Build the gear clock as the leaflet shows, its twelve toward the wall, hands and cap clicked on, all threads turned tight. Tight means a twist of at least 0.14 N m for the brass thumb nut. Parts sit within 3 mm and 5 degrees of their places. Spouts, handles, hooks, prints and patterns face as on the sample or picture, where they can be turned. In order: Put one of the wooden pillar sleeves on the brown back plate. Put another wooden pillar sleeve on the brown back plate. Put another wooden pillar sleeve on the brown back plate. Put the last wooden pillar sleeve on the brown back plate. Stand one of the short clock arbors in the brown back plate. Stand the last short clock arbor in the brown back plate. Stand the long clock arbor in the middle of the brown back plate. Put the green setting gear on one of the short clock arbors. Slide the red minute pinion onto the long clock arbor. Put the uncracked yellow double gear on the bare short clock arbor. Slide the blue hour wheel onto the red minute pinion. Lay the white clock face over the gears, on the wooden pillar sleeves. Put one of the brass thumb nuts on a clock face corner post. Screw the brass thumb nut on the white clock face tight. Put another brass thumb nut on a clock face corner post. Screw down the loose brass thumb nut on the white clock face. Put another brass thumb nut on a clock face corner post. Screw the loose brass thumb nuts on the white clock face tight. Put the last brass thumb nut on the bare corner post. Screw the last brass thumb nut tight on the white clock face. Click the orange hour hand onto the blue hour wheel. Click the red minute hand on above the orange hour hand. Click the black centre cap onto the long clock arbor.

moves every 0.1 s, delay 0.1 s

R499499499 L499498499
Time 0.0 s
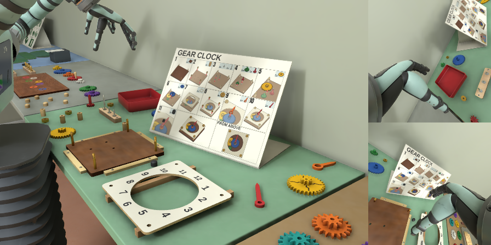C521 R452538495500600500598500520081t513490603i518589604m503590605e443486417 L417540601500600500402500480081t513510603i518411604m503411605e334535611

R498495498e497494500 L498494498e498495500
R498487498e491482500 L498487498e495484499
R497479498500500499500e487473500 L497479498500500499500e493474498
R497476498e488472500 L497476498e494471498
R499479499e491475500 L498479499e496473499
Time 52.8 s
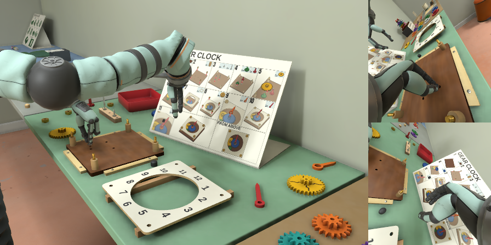C521 R493579477500600500506500600030t513518604i518560606m504561606e442539404 L427607494500600500412500547000t513471605i514457605m505463557e348576547

hold
hold
L500500499500500501500
L501501498499500502500
L501501498
L500501500
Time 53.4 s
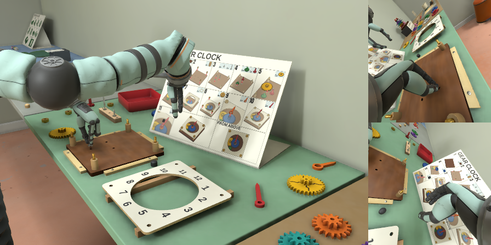C521 R493579477500600500506500600030t513518604i518560606m504561606e442539404 L428607494498600498412499547000t513471605i514457605m505463557e349575546

L498502501
L498502501
hold
hold
L499502500501500499500
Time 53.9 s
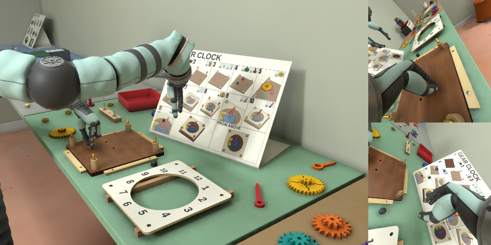C521 R493579477500600500506500600030t513518604i518560606m504561606e442539404 L428609494498600499412499547000t513471605i514457605m505463557e348576546

L499506500502500498500
L498509500501500498500
L498513500
L499516501
L500516502t501494499i501505499
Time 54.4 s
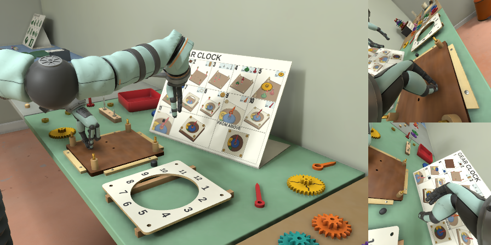C521 R493579477500600500506500600030t513518604i518560606m504561606e442539404 L428611494501600500412501547000t512471604i514458605m505463557e347577545

L500516501
L500514501
L499508501
L499501501
L500500501
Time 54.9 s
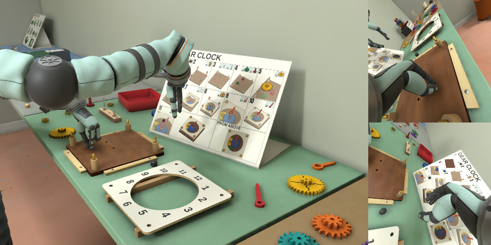C521 R493579477500600500506500600030t513518604i518560606m504561606e442540404 L428611494500600500412500548000t513471605i514458605m505463557e347577545

hold
hold
hold
hold
Rt500497501i500504501m500496498
Rt499488502i498514502m500485488
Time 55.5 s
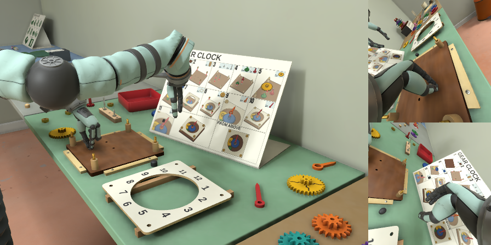C521 R493579477500600500506500600030t513518604i518560606m504561606e442539404 L428610494500600500412500547000t513471605i514458605m505463557e347577545

Rt500479501i497523500m501478474
Rt500476498i496523497m501481466
Rm501491473
Rt500491498m501499484
Rt500496499m501500492
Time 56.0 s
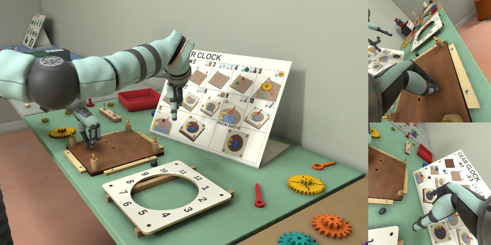C521 R493579477500600500506500600057t513492604i514588604m505537568e442539404 L428610494500600500412500547000t513471605i514458605m505463557e347577545

hold
Rt500503501i499497501m500499498 Lt500495499i500503499
Rt500509501i499492501 L498500500t500498500i500501500
Rt500511501i500488501 L498499500t500501500i500499500
Rt500512500i500488500 L499499501t500502500i500499500
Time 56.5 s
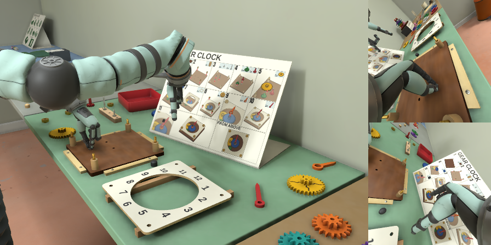C521 R493579477500600500506500600051t513496605i512582605m505536563e442539404 L428610494500600500412500547000t512471605i514457606m505463557e347577546

Rt500510500i500489500 Lt500502500i500498500
Rt500511500i500488500 Lt500502500i500497500
R497498502t500512500i500488500 Lt500505500i499490500m500500501
R491500511500501500500t500511500i500488500 Lt500507499i498484498m500500503
R483503523500502500500t500509500 L498497500t500503499i498486498m500500504
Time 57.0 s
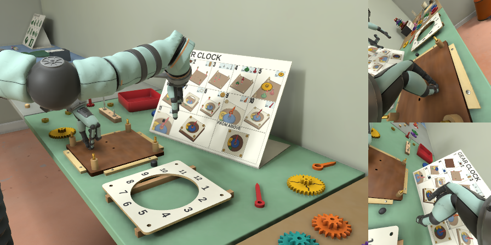C521 R493579478500600500506500600027t513511605i513565605m505536563e442539404 L428610494500600500412500547003t512475605i514455606m505463557e347577546

R477506533500503500500t500509500i500494500 L497485501t500500499i499493500m500500502
R473507539500503500500t500500499i500496499 L495473506i500499501m500500502
R471508541500503499500t500505498i501491498m500500498 L488469518i500502501
R470508542501504499500t500501500i500499500m500501500 L480471529500499500500
R470507542501504500500t500504500i500498500m500500499 L475476537m500500501
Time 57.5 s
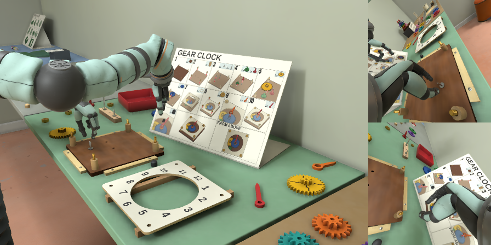C521 R479584498500600500512500599011t513521604i513553604m505536562e442543412 L425600499500600500412500547011t512477604i513444605m505463561e345573554

R471507541500503500500t500505499i500497499m500500498 L473481540500499500500
R471507541500503500500t500499500i500501500m500500501 L472484541500498501500e471495529
R471508540500504500500t500502500i500498500m500500501 L472486541500498501500
R472508540501504500500t500499501i500504501m500500502 L472486541
R472508541501503500500t500502500i500499500m499500500 L472486542500499501500
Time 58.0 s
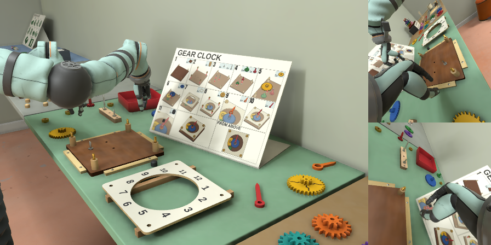C521 R463589520500600500519500598008t513524604i513552605m505536562e440546428 L409591521501600500410500544011t512477604i513445605m505464562e328569570

R471507541500503500500t500499501i500503501m500500501 L472485542
R472507540500504499500t500499500 L472485541500499500500e464487520
R472508540501504499500 L472486541500498500500e463487516
R471508540501503500500 L473486541e463484515
R472507539500504500500 L473486540500498501500e464482512
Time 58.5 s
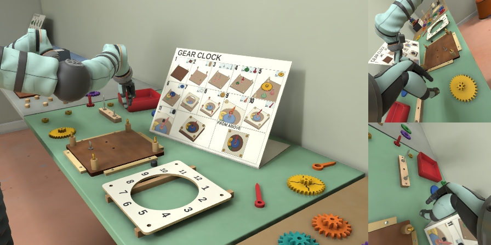C521 R449594541500600500525500597010t513524604i513555606m505536563e435548445 L395584542501600500409501542011t512477604i513445605m505464562e310563579

R473508537500505500500 L474487539e465483509
R476508533501504499500 L477489535500499500500e470485506
R480509528501502499500 L480492529501499500500e475489504
R487510519 L485497520
R492508511 L491501513
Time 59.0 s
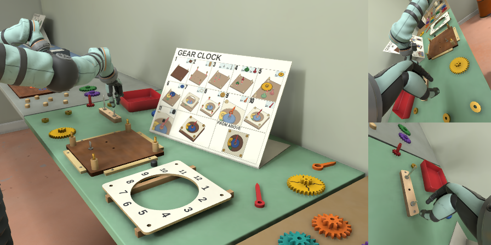C521 R433600562500600500531500595010t513523604i513555606m505536563e420549467 L380578563501600500408501540011t512477604i513445605m505464562e290554583

R496504504 L496501506
hold
hold
hold
L499499499
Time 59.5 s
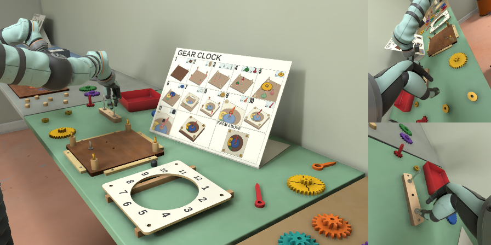C521 R432602564500600500531500595010t513523604i513555606m505536563e418549469 L379579566500600500408500540011t512477604i513445605m505464562e288553583

R500499497
hold
R500498497
hold
hold
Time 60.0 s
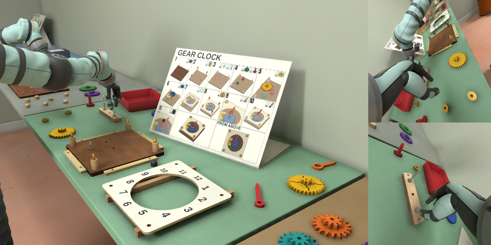C521 R433602564500600500532500595010t513523604i513555606m505536563e418549468 L379579566500600500408500540011t512477604i513445605m505464562e288553583

hold
R499504499
R499510499
R499512498
R499511498
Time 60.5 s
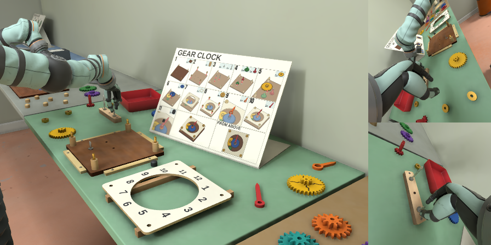C521 R432605564500600500532500595010t513523604i513555606m505536563e417550469 L379579566500600500408500540011t512477604i513445605m505464562e288553583

R500506498
R500501498
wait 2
R499498498t500502500i500496499
Rt500505500i500494499
Ri500495500
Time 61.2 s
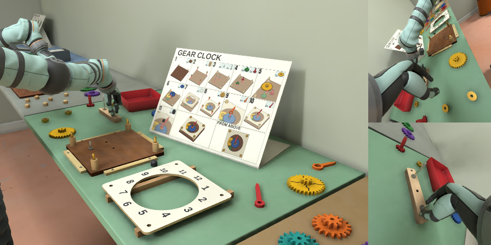C521 R432608564500600500532500595008t513524604i513553605m505536563e416552469 L379579566500600500408500540011t512477604i513445605m505464562e288553583

Rt500504500i500496500
Rt500504500i500496500
Ri501495500
Rt500504500i501496500
R499498498t500504500i501495500
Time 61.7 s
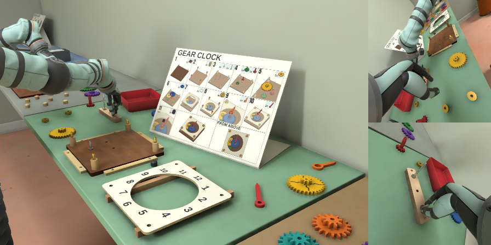C521 R432608564500600500532500595000t513530604i514547606m505536563e416552469 L379579566500600500408500540011t512477604i513445605m505464562e288553583

Rt500502499i500498499m500500499
Rt500503499i500495498m500500498
Ri500495497m500500497
R499496498t501508498i501494498m500500497
R499493498t501508498i501496498m500500497
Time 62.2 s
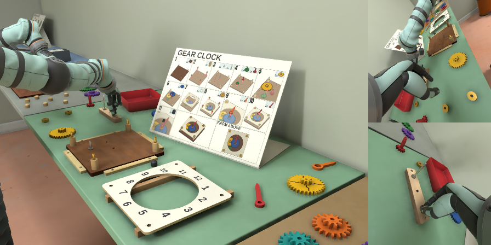C521 R432608564500600500532500595000t513530605i514543605m505537560e416551469 L379579566500600500408500540011t512477604i513445605m505464562e288553583

R499490498
R499487495m500500498
R500486483e518497482
R502488468
R502493454
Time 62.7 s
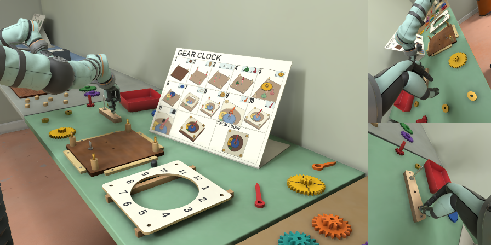C521 R433603559501600500532500595000t513529605i514543605m505537557e424551461 L379579566500600500408500540011t512477604i513445605m505464562e288553583

R502497446
R502499444
R502500444
R502501444
R502502446
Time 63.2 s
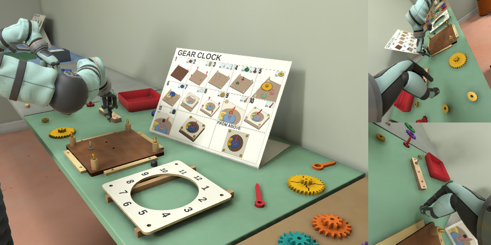C521 R435602531501600501532499595000t513529605i514543605m505537557e437555431 L379579566500600500408500540011t512477604i513445605m505464562e288553583

R502503451
R501504457
R501506468
R501508480
R500505490
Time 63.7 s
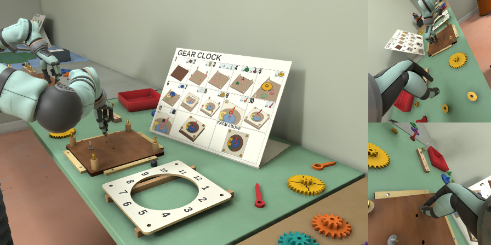C521 R436605509501600501532499595000t513529605i514543605m505537557e438555414 L379579566500600500408500540011t512477604i513445605m505464562e288553583

hold
hold
hold
hold
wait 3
R500500502499500501500 L514502504
